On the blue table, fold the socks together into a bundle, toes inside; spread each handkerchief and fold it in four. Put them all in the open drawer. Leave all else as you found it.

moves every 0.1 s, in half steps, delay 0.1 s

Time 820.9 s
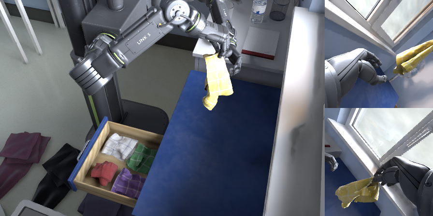C550 R538654437521598500598479498000t514537605i518547606m504542607r489538602l477540592e445655417 L555710478440508420420500560031t513483604i518439605m503438605r490438602l477437592e547698599

hold
hold
hold
hold
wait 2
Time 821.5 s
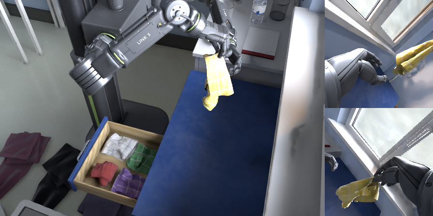C550 R538654437521598500598479498000t514537605i518547606m504542607r489538602l477540592e445655417 L555710478440508420420500560031t513483604i518439605m503438605r490438602l477437592e547698599

R497498505498494499500
R496496507499486497500
R495494511498478496500
R494494513499470494500
R493492515499466494500
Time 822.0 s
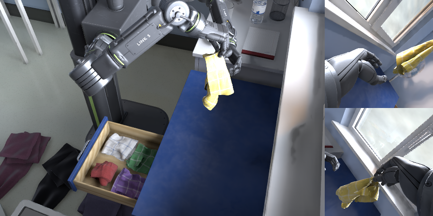C550 R538654438522598501597478504000t514537605i518547606m504542607r489538602l477540592e445656416 L555710478440508420420500560031t513483604i518439605m503438605r490438602l477437592e547698599

R492492516500462493500
R493492515500462493500
R495492516498462492500
R495492516498462492500
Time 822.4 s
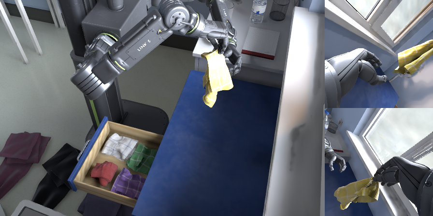C550 R537653440525597505594475524000t514537605i518547606m504542607r489538602l477540592e446659415 L555710478440508420420500560031t513483604i518439605m503438605r490438602l477437592e547698599

R494494517497462493500
R494492517497462493500e510506499
R495494516499462494500
R495492516500464493500
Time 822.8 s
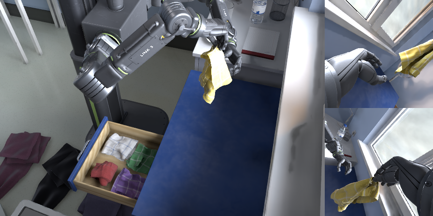C550 R537652443527596509585471544000t514537605i518547606m504542607r489538602l477540592e447661414 L555710478440508420420500560031t513483604i518439605m503438605r490438602l477437592e547698599

R495494516500464493500
R495494516498462492500
R495494516497462493500
R495492516499462494500
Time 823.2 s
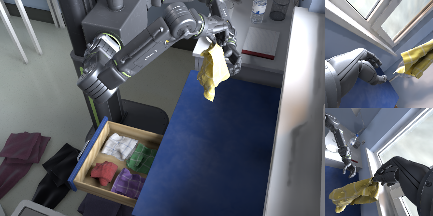C550 R536651445529595514573469561000t514537605i518547606m504542607r489538602l477540592e450662414 L555710478440508420420500560031t513483604i518439605m503438605r490438602l477437592e547698599

R494492517499462494500
R494492517500462493500
R495494516500464493500e525496509
R494494513499470494500e517488510
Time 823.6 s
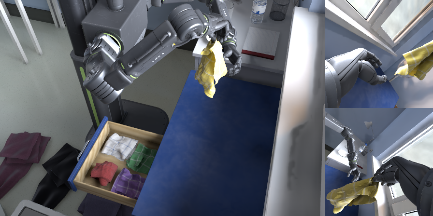C550 R535650448528594520557467575000t514537605i518547606m504542607r489538602l477540592e454662415 L555710478440508420420500560031t513483604i518439605m503438605r490438602l477437592e547698599

R495494511498476496500e506480513
hold
hold
hold
